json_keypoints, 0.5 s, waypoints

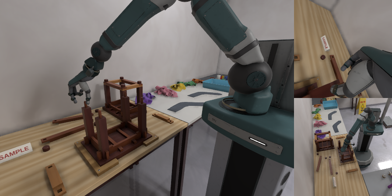R 536 -407 1049, -2 -4 -100, 79 -62 1, 27, tips 15 18 125, 15 75 125, 6 43 74. Base. Camera 558 243 1267, -45 -83 -33, -88 47 0
{"arm": {"points": [538.0, -401.8, 1169.2, 517.6, -392.8, 1049.0, 554.2, -421.6, 1049.7], "thumb": [14.7, 17.9, 124.7], "index": [15.1, 75.4, 125.5], "middle": [6.3, 43.5, 74.0]}, "base": [0.0, 0.0, 0.000]}

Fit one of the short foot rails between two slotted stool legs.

{"arm": {"points": [605.4, -298.2, 1069.5, 582.8, -334.5, 955.0, 629.0, -342.1, 957.8], "thumb": [14.9, 17.3, 124.7], "index": [15.1, 75.5, 125.5], "middle": [6.3, 43.2, 74.2]}}
